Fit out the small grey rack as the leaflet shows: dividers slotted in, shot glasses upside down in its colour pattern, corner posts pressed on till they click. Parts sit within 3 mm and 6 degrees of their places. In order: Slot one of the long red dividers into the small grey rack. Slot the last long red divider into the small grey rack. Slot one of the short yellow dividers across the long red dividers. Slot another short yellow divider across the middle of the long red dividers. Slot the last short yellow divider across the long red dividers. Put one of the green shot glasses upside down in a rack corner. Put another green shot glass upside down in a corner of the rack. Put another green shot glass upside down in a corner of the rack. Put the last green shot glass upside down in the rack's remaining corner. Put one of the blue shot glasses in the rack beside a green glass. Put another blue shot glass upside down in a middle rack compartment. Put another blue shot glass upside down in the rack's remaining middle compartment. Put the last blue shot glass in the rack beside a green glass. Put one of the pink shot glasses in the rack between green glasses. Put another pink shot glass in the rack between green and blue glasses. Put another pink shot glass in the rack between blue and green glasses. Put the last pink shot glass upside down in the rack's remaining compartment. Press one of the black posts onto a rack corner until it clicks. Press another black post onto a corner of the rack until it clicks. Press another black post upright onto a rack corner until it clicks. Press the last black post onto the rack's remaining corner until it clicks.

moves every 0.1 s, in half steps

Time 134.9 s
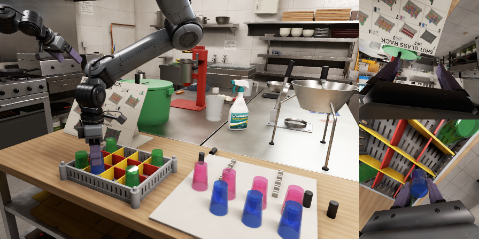C518 R439593431500600499531499405042e506489443 L384521528528564571407500537094e292479442

R500526500500500500516
R500512500
hold
hold
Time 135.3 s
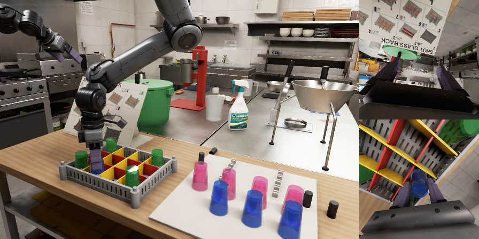C518 R439596431500600499531499405051e506490442 L384521528528564571407500537094e292479442

hold
hold
R500496500
R501478498
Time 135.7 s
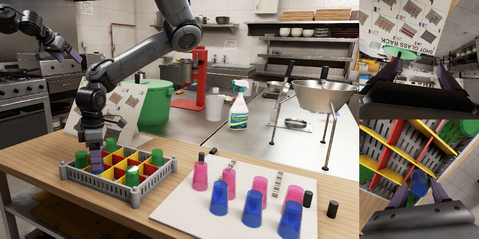C518 R439595431500600499531499405058e506490442 L384521528528564571407500537094e292479442

R508458498
R534448489500500500503
R562448479
R584468471e581460482
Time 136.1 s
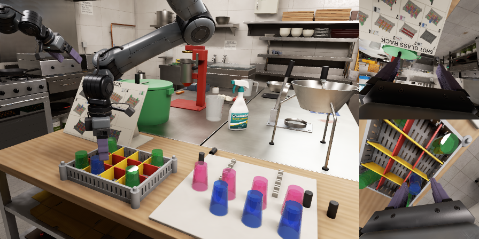C518 R448584428500600500531500405058e515485442 L384521528528564571407500537094e292479442

R593490468500500500500e595470454
R598500464e605478423
R601502463e607480396
R599500467e600474381
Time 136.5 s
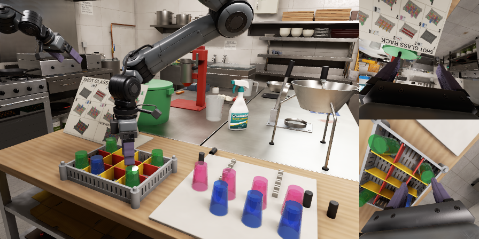C518 R470584420500600499531499405061e536480426 L384521528529564571407500537094e292479442

R597500466e589466376
R597500466e574456384
R597500466e560450386
R599500467e548446390
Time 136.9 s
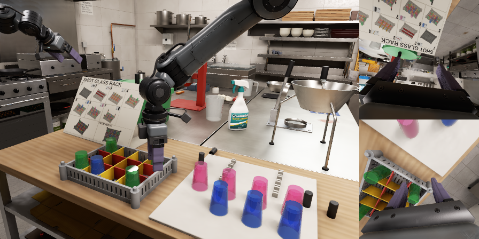C518 R491584412500600499531499405061e553471400 L384521528529564571407500537094e292479442

R599502467
R597502468
R597500468e517450413
R599500467
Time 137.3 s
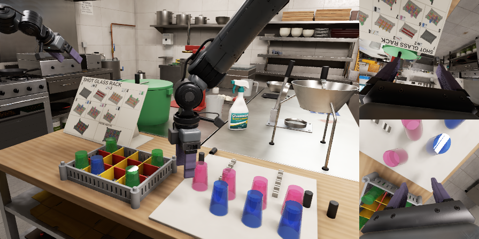C518 R513584405500600500531500405061e558459380 L384521528529564571407500537094e292479442

R597500466
R588498472
R580500473
R559502479
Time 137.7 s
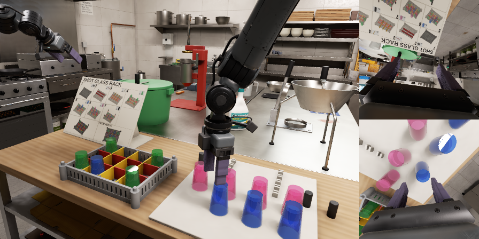C518 R531584399500600500531500405061e559450368 L384521528528564571407500537094e292479442

R537500488
R516500494
R507500497
hold
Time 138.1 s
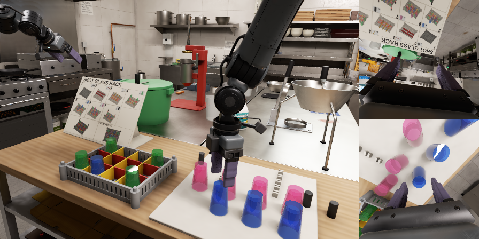C518 R535584397500600500531500405061e559449366 L384521528528564571407500537094e292479442

hold
hold
R497514501502498501500
R496530499
R494540498
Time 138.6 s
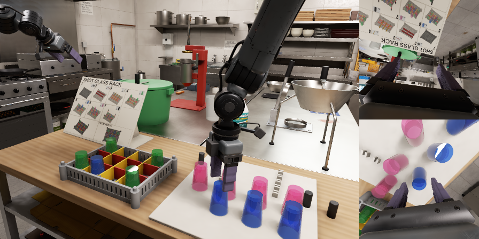C518 R534588397500600500532501405061e559451368 L384521528528564571407500537094e292479442

R498540499
R500534500
R500524500
R500512500
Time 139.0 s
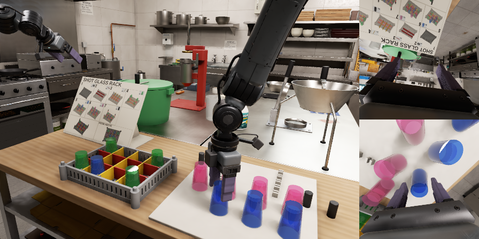C518 R534595397499600500532501405061e558456372 L384521528528564571407500537094e292479442

hold
hold
R500500500500500500467
hold
hold
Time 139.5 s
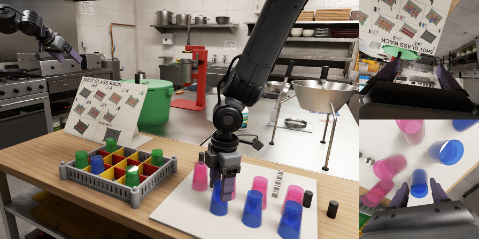C518 R534595397500600500532501405048e558457373 L384521528528564571407500537094e292479442

hold
hold
hold
R500496500
R498478499
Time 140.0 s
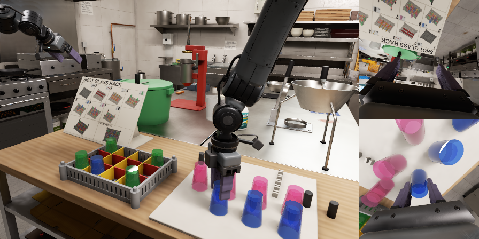C518 R534595397499600500532501405042e558456372 L384521528528564571407500537094e292479442

R500454500
R498428503
R488412507
R466420519
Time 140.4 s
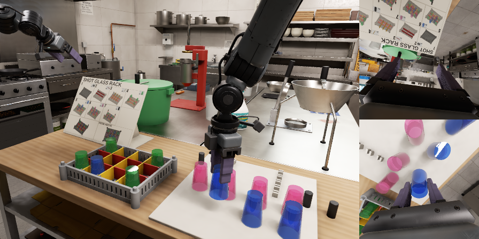C518 R533580398500600501532501405042e559447364 L384521528528564571407500537094e292479442

R440440533
R421466544
R413488548e509534566
R410498549
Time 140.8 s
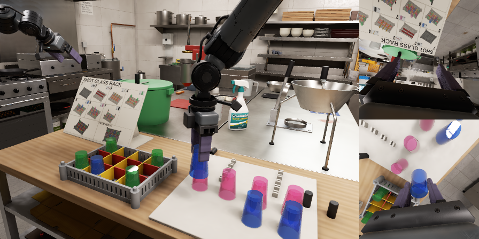C518 R517572406500600500532501405042e559449369 L384521528528564571407500537094e292479442

R413498553
R412500547
R410500549
R410500549
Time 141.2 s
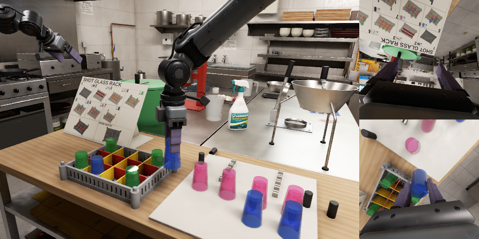C518 R498572417500600501532501405042e558461390 L384521528528564571407500537094e292479442

R412500550e460554615
R412500550e447552616
R412498550
R410498549
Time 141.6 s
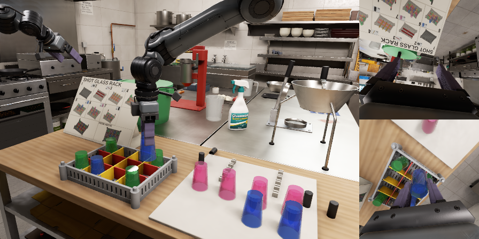C518 R479572428500600500532501405042e547473414 L384521528528564571407500537094e292479442

R410500549
R410500549
R413498548e415524583
R418498544e415504585
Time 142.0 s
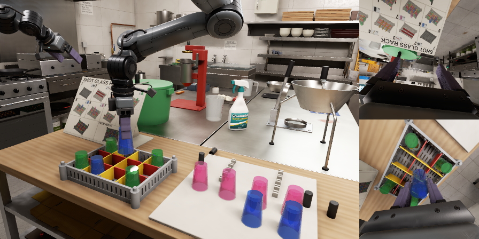C518 R459572439500600500532500405042e530481433 L384521528528564571407500537094e292479442

R429498539e422484583
R448498528e439478563
R468498520500500500500e463488535
R485500509
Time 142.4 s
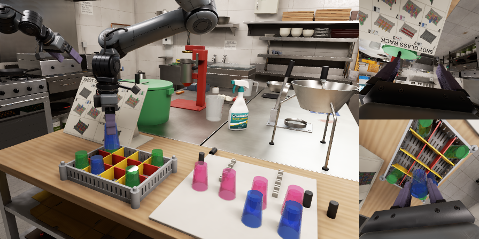C518 R447571446500600500532500405042e517478446 L384521528528564571407500537094e292479442

hold
hold
hold
hold
R502522501
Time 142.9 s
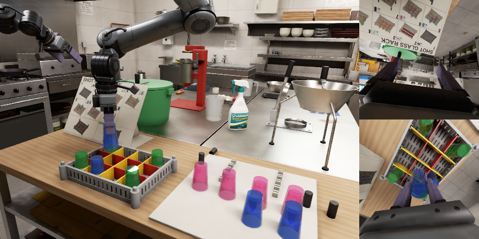C518 R447572446500600500532500405042e516478447 L384521528528564571407500537094e292479442

R503546502
R504566501
R504578501502500501500
R502574501
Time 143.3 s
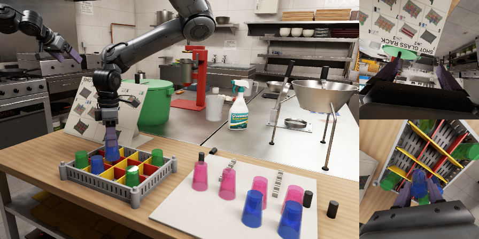C518 R447585447500600500532500405042e515484443 L384521528528564571407500537094e292479442

R500560500e487520491
R499540502
R500526500500500500516
R501512498
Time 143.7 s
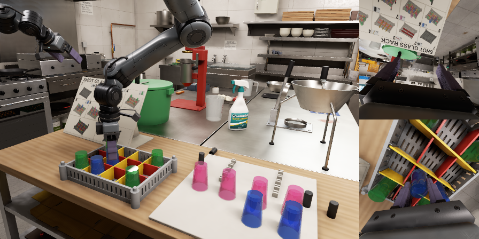C518 R447595447500600501532501405042e513487441 L384521528528564571407500537094e292479442

hold
hold
hold
R500500500
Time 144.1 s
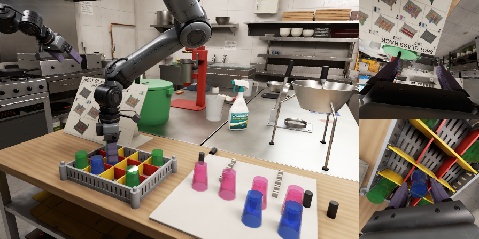C518 R447596447500600501532501405058e513487441 L384521528528564571407500537094e292479442

R500496500
R503478499
R507458497
R530448486500500500503
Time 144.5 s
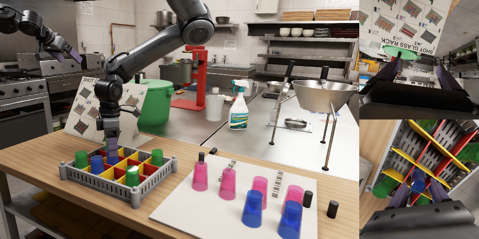C518 R449589446499600501532501405058e515486441 L384521528528564571407500537094e292479442

R555448471
R578468458e576464468
R587490452e578466453
R591500450e579468442
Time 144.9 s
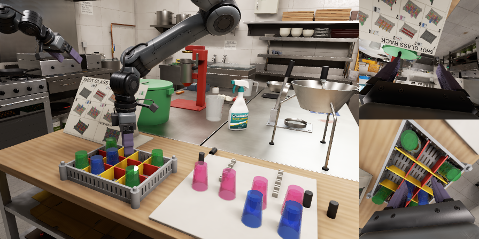C518 R465584437500600501532501405061e530478435 L384521528528564571407500537094e292479442

R591500450e576466435
R590500451e577470416
R590500451e573472400
R591500450e564470389
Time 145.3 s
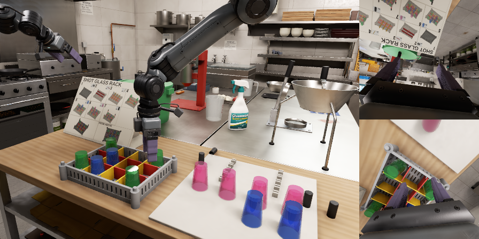C518 R485584426500600501532501405061e547472417 L384521528529564571407500537094e292479442

R591500450e556464386
R591500452e545458395
R590500451e534460393
R590500451e524460398
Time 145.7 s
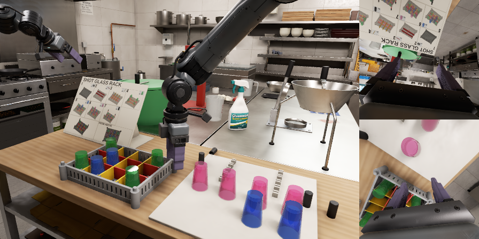C518 R505584415500600500532501405061e557463393 L384521528529564571407500537094e292479442

R591500450
R591500452
R590500454
R590500451
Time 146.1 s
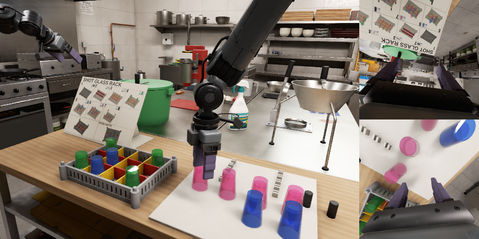C518 R525584404499600501532501405061e559453375 L384521528529564571407500537094e292479442

R590500451498500499500
R590500451
R588500453
R582500456
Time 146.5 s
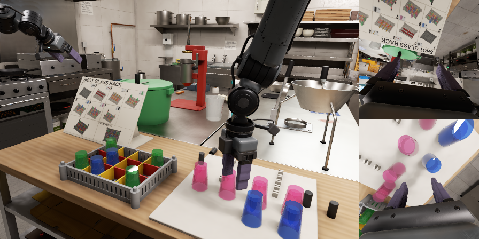C518 R544584393500600500532500405061e559446364 L384521528528564571407500537094e292479442

R573500462
R553500470
R534500481
R517500492
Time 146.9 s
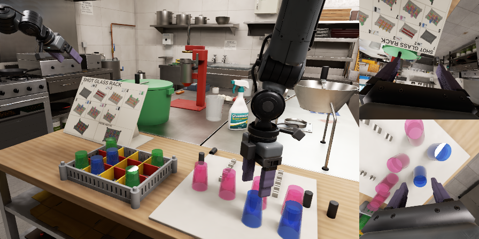C518 R555584388500600500532500405061e558444360 L384521528528564571407500537094e292479442

hold
hold
hold
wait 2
R498514499
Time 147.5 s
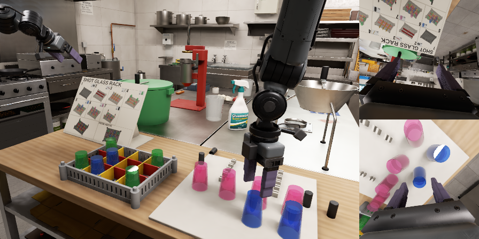C518 R555584387500600500532500405061e558444360 L384521528528564571407500537094e292479442

R494530498500502500500
R494540498
R497542498
R500534500
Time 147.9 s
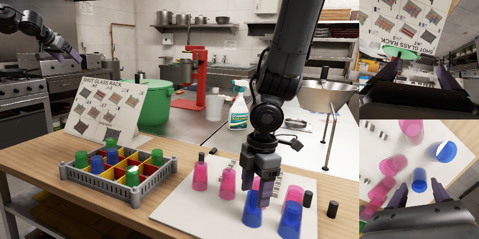C518 R554592387500600500531500405061e559449365 L384521528528564571407500537094e292479442

R500524500
R500512500
hold
hold
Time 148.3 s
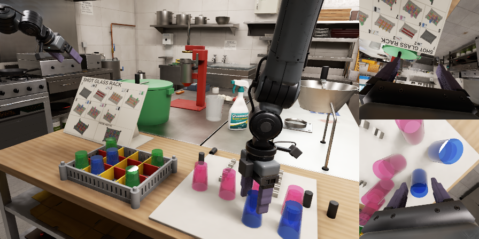C518 R554595387500600500531500405061e559452368 L384521528528564571407500537094e292479442

R500500500500500500467
hold
hold
hold
hold
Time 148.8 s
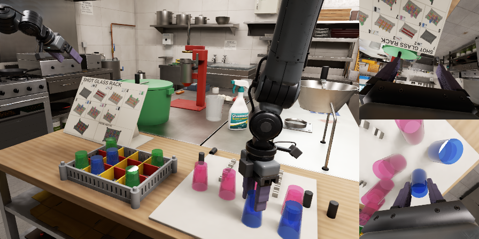C518 R554595387500600500531500405042e559452368 L384521528528564571407500537094e292479442

hold
R500496500
R500476500
R499452502
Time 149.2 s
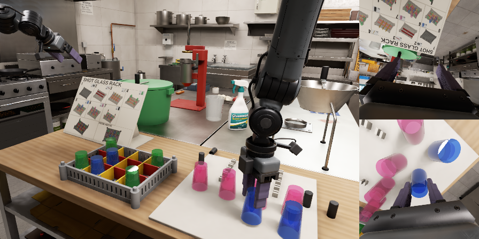C518 R554591387500600500531500405042e559450366 L384521528528564571407500537094e292479442

R496424502
R486410507
R462420521
R435444536
